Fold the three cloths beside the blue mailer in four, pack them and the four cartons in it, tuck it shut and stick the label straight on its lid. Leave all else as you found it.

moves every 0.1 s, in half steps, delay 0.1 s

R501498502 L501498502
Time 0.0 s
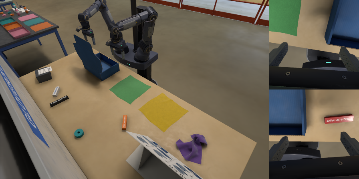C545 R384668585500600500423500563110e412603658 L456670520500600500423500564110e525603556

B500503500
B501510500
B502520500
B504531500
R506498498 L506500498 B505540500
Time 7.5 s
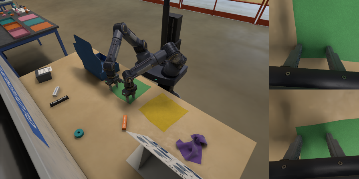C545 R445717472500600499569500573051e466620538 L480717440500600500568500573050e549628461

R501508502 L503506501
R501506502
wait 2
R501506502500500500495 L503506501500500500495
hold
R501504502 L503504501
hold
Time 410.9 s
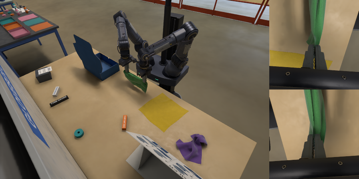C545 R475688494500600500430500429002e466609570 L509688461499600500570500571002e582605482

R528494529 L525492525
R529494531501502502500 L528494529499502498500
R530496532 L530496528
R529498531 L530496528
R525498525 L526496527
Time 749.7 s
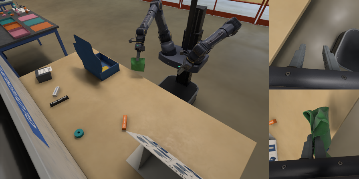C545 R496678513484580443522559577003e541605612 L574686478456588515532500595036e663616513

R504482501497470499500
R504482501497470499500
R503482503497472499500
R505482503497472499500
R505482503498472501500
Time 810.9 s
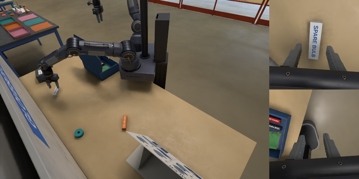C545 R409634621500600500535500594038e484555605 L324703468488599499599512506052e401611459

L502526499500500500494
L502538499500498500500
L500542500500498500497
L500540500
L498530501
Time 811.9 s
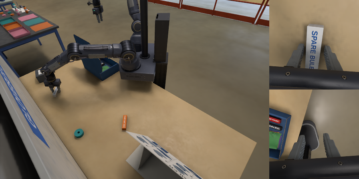C545 R409634621500600500535500594038e484555605 L323716468488599499599512507043e399620460

hold
hold
L502498499501500502492
hold
hold
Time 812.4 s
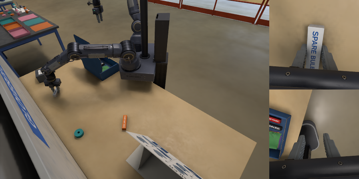C545 R409634621500600500535500594038e484555605 L323715468487599499599513507029e399619461

hold
L502500499500500500490
hold
hold
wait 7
L503496501
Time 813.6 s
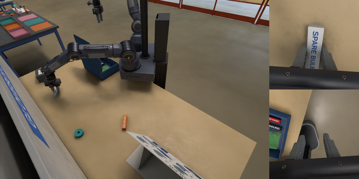C545 R409634621500600500535500594038e484555605 L323715468487599499599513507028e399619460

L502492499
L502484499
L504474501
L504466501502500499500
L504458501e504482492
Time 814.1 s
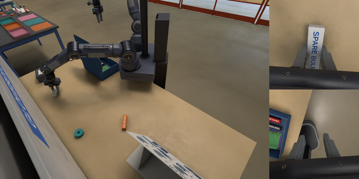C545 R409634621500600500535500594038e484555605 L324713468487599499599513507027e400616460

L506452500499500498500e508476493
L508444499
L509436503501500497500
L512430504501498497500
L515420506501496497500
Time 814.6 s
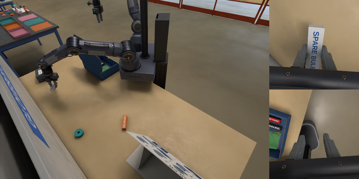C545 R409634621500600500535500594038e484555605 L325699469488599499599512507027e403608458

L520412508501494497500
L523406512501494496500
L524404515501496496500
L527404518501496496500
L530402520501494496500
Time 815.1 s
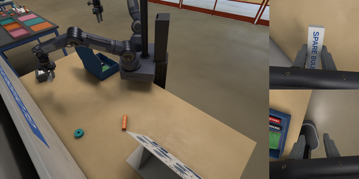C545 R409634621500600500535500594038e484555605 L330675471491600500599509512027e409593459

L532410521501494496500
L533412525501496496500
L534414527501494496500
L535420529501492496500
L539420536501492497500
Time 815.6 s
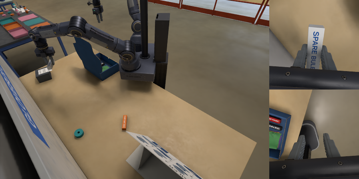C545 R409634621500600500535500594038e484555605 L338650478495600500598505517027e417580461

L545420540501490497500
L551422546501488496500
L555426552501490496500
L558432555501490496500
L559440559501490496500
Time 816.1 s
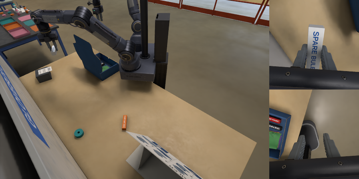C545 R409634621500600500535500594038e484555605 L350629490497600500596502526027e427570465

L560452562501488496500
L559464565501488497500
L558472569499486498500
L559478571499484498500
L560484575500482500500
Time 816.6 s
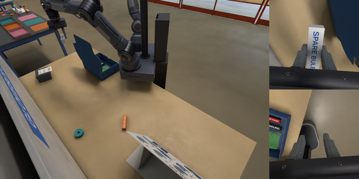C545 R409634621500600500535500594038e484555605 L366617507500600500593500538027e435563469

L563486576500482500500
L562490579502482499500
L560494579502482499500
L558508582500482500500
L556524583500484500500
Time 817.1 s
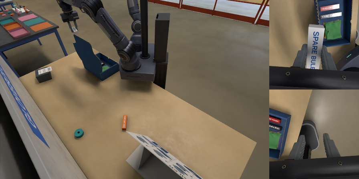C545 R409634621500600500535500594038e484555605 L384614531500600500584500554027e441559477

L554538581502484499500
L548548575502484499500
L535558556500486500500
L523564539500488500500
L517576526502492499500
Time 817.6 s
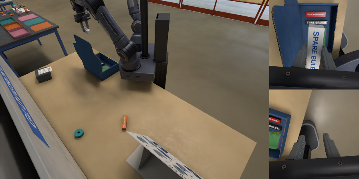C545 R410634621500600500535500594038e484555605 L396627550500600499575500566027e440560487

L514588518502494499500e478514516
L511598513e474518517
L508602512501496502500e474522523
L504598507
L503588501
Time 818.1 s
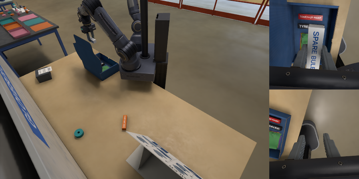C545 R409634621500600500535500594038e484555605 L399653555500600500571500570027e433565493

L499576496502498499500
L496570493
L493562492
L495554491
L495546491
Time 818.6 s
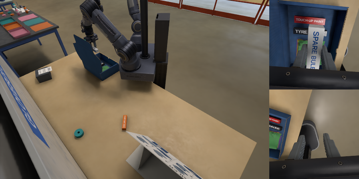C545 R409634621500600500535500594038e484555605 L398673554501600500571499571027e427571497

L494538494
L496532493
L498524492
L498514494
L499508496
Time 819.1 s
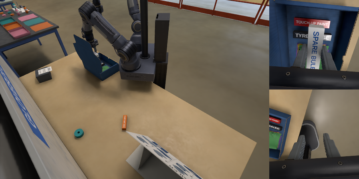C545 R409634621500600500535500594038e484555605 L396683553501600500571499571027e424574499

hold
L501500497
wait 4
L501498497
hold
hold
hold
Le505496509
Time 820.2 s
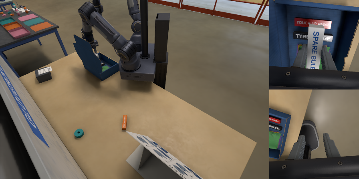C545 R409634621500600500535500594038e484555605 L396684553501600500571499571027e424574499

L503500497e518490522
Le527488531
L501498497e530488534
Le528490535
Le525494532
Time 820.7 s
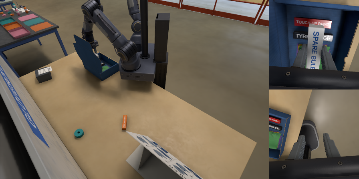C545 R410634621500600500535500594038e484555605 L396684552501600501571499571027e431571507

hold
hold
hold
L499508498
L499522498
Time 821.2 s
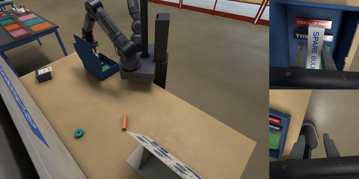C545 R409634621500600500535500594038e484555605 L396684552501600500571499571027e432571509

L497536497
L496546495499502503500
L496552495
L499554496
L499554496
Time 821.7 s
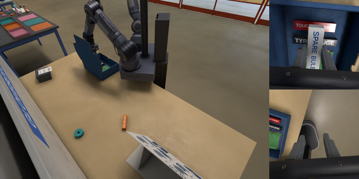C545 R410634621500600500535500594038e484555605 L394696552500600500571500570027e427578514

L499550498
L502540499
L502526499
L501512497
L501504497
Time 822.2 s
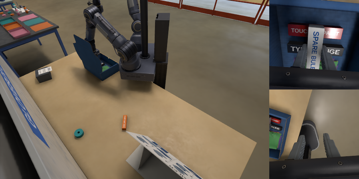C545 R409634621500600500535500594038e484555605 L394706552500600500571500570027e424584518

hold
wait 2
L501500497
L501502497502498499500
L502504499
L502506499
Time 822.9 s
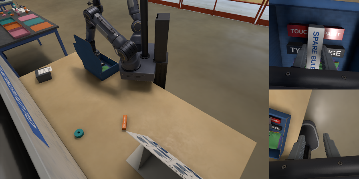C545 R410634621500600500535500594038e484555605 L394708552500600500571500570027e424585518

L502504499
L501504497
L501504497
L501504497
L501498497
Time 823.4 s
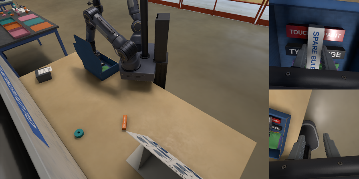C545 R410634621500600500535500594038e484555605 L394709552500600501571500571027e423585518

hold
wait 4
L502500499500500500510
L502500499500500500503
L501498497500500500510
hold
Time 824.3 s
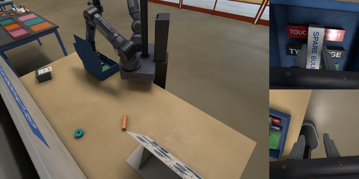C545 R410634621500600500535500594038e484555605 L394709552500600500571500571030e423585518

hold
hold
hold
L502500499
hold
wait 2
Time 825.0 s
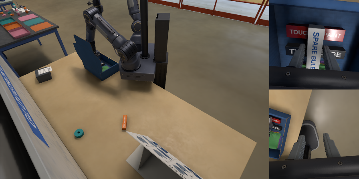C545 R410634621500600500535500594038e484555605 L394709552500600500571500571037e423586518

L501498497
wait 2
L501496497500500500483
L501492497500500500487
L501488497
L502484499500500500492
L502478499
L501472497500500500508
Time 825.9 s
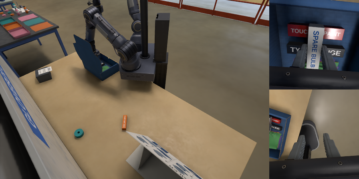C545 R409634621500600500535500594038e484555605 L394706552500600500571500571029e424583517

L501468497
L502462499
L504456499
L504450501
L508446504
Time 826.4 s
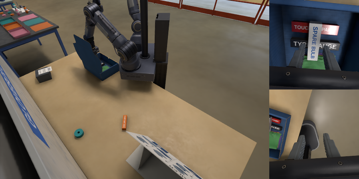C545 R409634621500600500535500594038e484555605 L394697552500600500571500571037e427578514

L511442507500500500503
L515438508
L517432507500498500500
L519424506
L518420503500498500504
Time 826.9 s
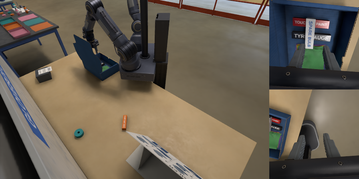C545 R410634621500600500535500594038e484555605 L398679554500600500570500571039e436567508

L511414496500494500500
L506408492500492500500
L502400487500492500500
L502398480500492500500
L501398477500490500500
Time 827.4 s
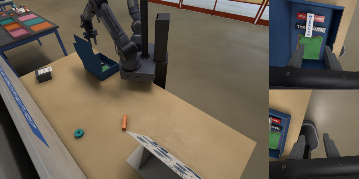C545 R409634621500600500535500594038e484555605 L400654553500600500566500575041e445559497

L498402473500490500503
L496410470499492498500
L497420465499490498504
L498436463498488501500
L498448456498486501500
